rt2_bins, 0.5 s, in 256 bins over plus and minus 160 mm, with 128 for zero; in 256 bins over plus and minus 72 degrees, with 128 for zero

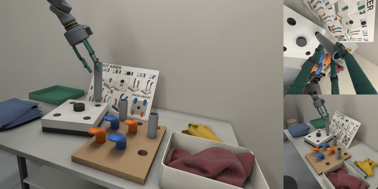R 697 -94 278, 25 -44 -86, 97 5 25, 49. Base. Camera -56 -584 430, 91 28 -30, 32 -94 8

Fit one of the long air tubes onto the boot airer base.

0 129 129 107 128 128 128 175 128 128 128
